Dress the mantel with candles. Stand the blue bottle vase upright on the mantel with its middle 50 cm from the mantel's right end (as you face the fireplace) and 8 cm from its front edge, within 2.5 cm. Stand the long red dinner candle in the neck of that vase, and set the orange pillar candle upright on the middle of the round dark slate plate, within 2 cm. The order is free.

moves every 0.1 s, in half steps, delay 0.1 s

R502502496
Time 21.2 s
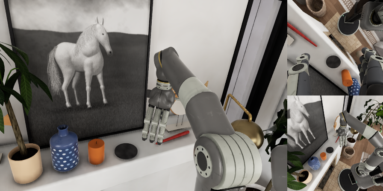C522 R522599414500600500467500405152t500408676i530590678m500590678r470590678e547559320

Ri500503499r500503499
Ri500513494r500513494
Ri500521490r500521490
Ri500528482r500528482
Ri500521485r500521485
Ri500512490r500512490
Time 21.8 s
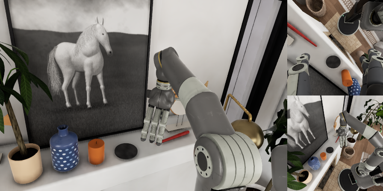C522 R522599414500600500467500405152t500408676i530611668m500590678r470611668e547559320

hold
Ri500508494r500508494
Rt500501500i500507494m500499500r500507494
R495502497500494500500t500509500m500491500
R482502500500486500500t500512500m500488500
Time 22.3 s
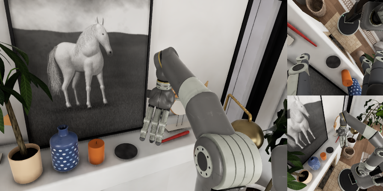C522 R522599414500600500467500405152t500407676i530622660m500590678r470622660e547559320

R459506501500474500500t500511500m500489500
R435508499500460500500t500509499m500490499
R415510498500450500500t500508499m500489499
R405510495499446502500t500507500m500489500
R402512493499444502500t500507500m500488500
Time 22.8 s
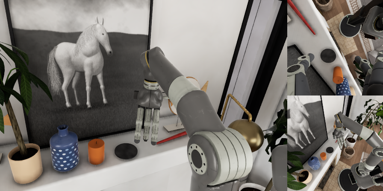C522 R507601414500600500498500400127t500422676i530625657m500572678r470624657e544560324

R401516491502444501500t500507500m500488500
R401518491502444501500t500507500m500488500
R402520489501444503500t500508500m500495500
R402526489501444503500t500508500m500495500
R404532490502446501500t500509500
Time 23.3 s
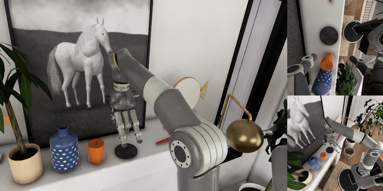C522 R479605412501600499550499414101t500432676i530625657m500556678r470625657e535562332

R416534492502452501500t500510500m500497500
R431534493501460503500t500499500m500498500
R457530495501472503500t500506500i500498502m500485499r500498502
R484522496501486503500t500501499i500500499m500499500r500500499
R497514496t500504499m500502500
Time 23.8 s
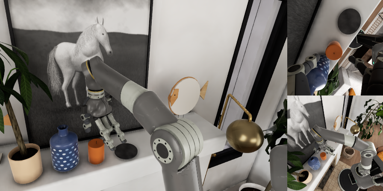C522 R457613411501600500582499442089t500439676i530624657m500551678r470624657e526565339

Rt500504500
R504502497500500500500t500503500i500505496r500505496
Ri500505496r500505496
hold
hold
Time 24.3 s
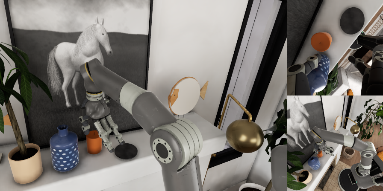C522 R456615411500600500583500444085t500444676i530622659m500553678r470622659e526565339

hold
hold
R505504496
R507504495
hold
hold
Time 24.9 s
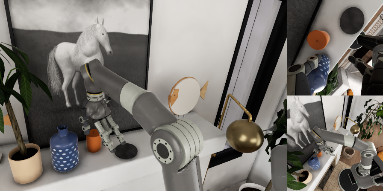C522 R456615410500600500583500444085t500444676i530625657m500553678r470625657e527565338

hold
R497500510500496500500
R491498525500490500500
R486502547500484500500
R484506564500482500500
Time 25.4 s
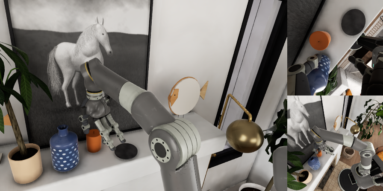C522 R455615413500600500585500447085t500444676i530625657m500553678r470625657e525566341

R481514565500484500500
R484524555502486501500
R492530532
R500532509502498501500e485520528
R504540497e493512517
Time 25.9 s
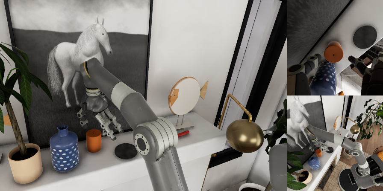C522 R450619429501600500591499459085t500444676i530625657m500553678r470625657e516574354

R504550497e491508509
R502546496
R504534497
R505518496
R505506496
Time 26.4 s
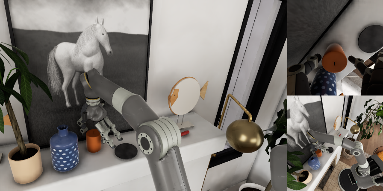C522 R450630429500600500591500459085t500444676i530625657m500553678r470625657e518573354

hold
Rt500504500m500496500
Rt500512493m500488492
Rt500512492m500488491
Rt500512488m500487486
Rt500508496i500499500m500495500r500499500
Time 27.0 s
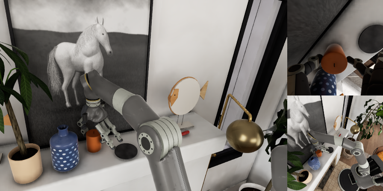C522 R450631429500600500591500459067t500453672i530625657m500543672r470625657e518573354

Rt500512502i500497503m500481500r500497503
Rt500521501i500493506m500467496r500493506
Rt500527498i500493506m500458488r500493506
Rt500529494i500491507r500491507
Rt500530489i500492506m500461483r500492506
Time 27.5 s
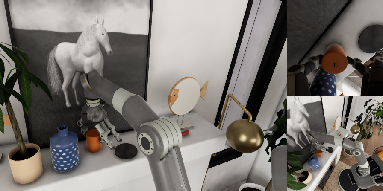C522 R450630429500600500591500459063t500455672i530618663m500541672r470618663e518573354

Ri500495503m500460483r500495503
Ri500498501r500498501
hold
R504500497
R505490498
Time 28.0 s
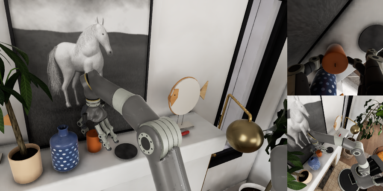C522 R450631429500600500591500459062t500456671i530604673m500541672r470604673e518573354

R506480497499498502500
R511478492499492502500
R516480491500486500500
R527480487500472500500
R539480487500458500500
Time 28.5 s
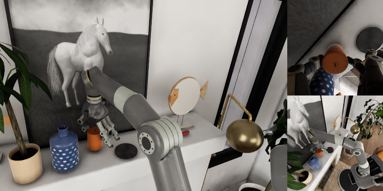C522 R451626428500600500593500464062t500456671i530603673m500541672r470603673e519573353

R549480485500452500500t500528491i500505497r500505497
R552482487500448500500
R553488490500446500500
R552492491500446500500
R553494494498444499500
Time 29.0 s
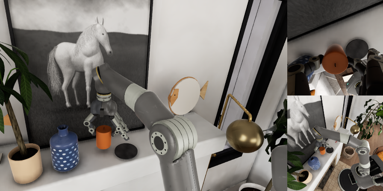C522 R463622426500600500599500511062t500456671i530607671m500541672r470607671e527568347

R553496494498444499500
R551500498500446500500
R551502498500446500500
R552504500501446498500
R549506501501446498500
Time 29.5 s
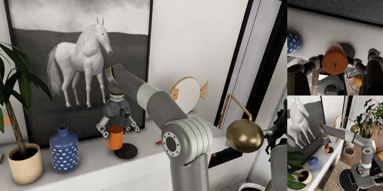C522 R477621426500600500580500560062t500456671i530608670m500541672r470608670e534565342

R547508500500448500500
R543510500498454499500
R532506499498466499500
R521504500500478500500
R513502498
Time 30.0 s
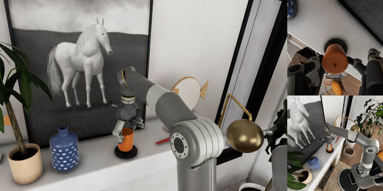C522 R488623427500600499545500589062t500456671i530608670m500541672r470608670e538563339

R506500497501498498500
hold
R502500496500498500500
hold
hold
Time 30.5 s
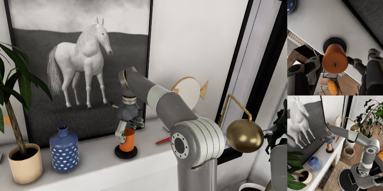C522 R489624427501600500541500591062t500456671i530608670m500541672r470608670e538563338

R504500497
hold
R504502497
R502510496
R500520496
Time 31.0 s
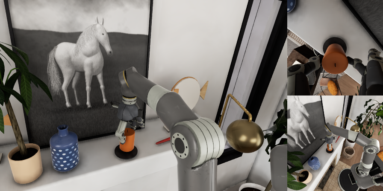C522 R489624427501600500540500591062t500456671i530608670m500541672r470608670e538563338

R500522496
R501518498t500521494m500468489
R504510497t500507499m500489498
Rt500499501m500500501
Rt500498504m500502504
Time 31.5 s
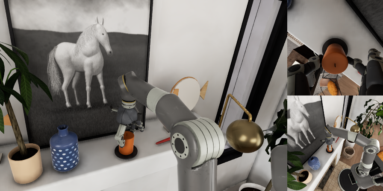C522 R489629427501600500540500591063t500455671i530608670m500541672r470608670e538563338

Rt500497504m500503506
Rt500497504m500503505
Rt500492502i500508494m500508503r500508494
Rt500494501i500507495r500507495
Rt500495500i500513490r500513490
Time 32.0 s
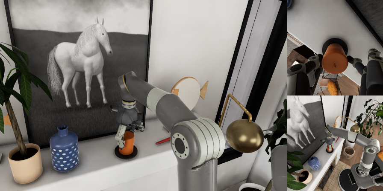C522 R489629427501600500541500591074t500450676i530609670m500547678r470609670e538563338

Ri500510492r500510492
Ri500509492r500509492
Ri500506495r500506495
hold
Ri500503497r500503497
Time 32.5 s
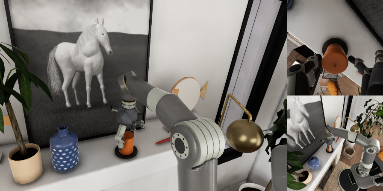C522 R489629427501600500541500591084t500445676i530622660m500552679r470622660e538563338

Ri500501499r500501499
R504500497
R504486497
R502470496
R502456496
R504450497
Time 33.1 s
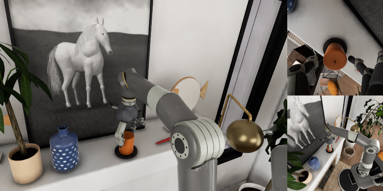C522 R489624427501600500540500591084t500445676i530625657m500552679r470625657e538563338

R509458500500498500500
R517470502500492500500t500504500m500496499
R536478510500480496500t500512492m500489491
R555482520499468493500t500512491m500488490e501508532
R571494529499460493500t500512487m500487484e506508532
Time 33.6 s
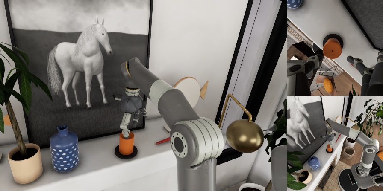C522 R494614429503600501530499595070t500452673i530625657m500545674r470625657e538563339

R583508535500454491500t500512487m500488488e506508528
R583520535501450489500t500510490m500489492
R581530536501448489500t500507494m500497497
R578540537499450488500t500504497m500496499
R578544537499452488500t500502500
